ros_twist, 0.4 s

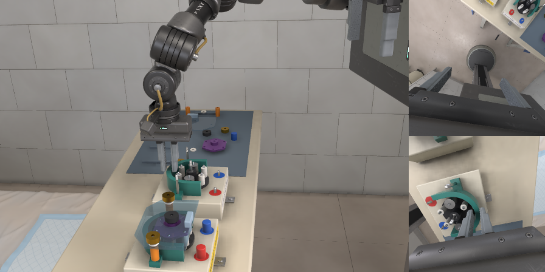R 612 -74 88, 0 -1 -100, 95 -31 1, 16. L 256 142 403, 0 0 -100, 0 -100 0, 110. Base. Camera 684 932 623, -14 -90 -42, -98 18 -4

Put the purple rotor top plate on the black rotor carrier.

right_twist: {linear: {x: -0.067, y: -0.103, z: 0.097}, angular: {x: 0.00, y: 0.00, z: 0.00}}
right_gripper: {position: 0.030}
left_twist: {linear: {x: 0.000, y: 0.000, z: 0.000}, angular: {x: 0.00, y: 0.00, z: 0.00}}
left_gripper: {position: 0.110}
cmd_vel: {linear: {x: 0.000, y: 0.000}, angular: {z: 0.000}}
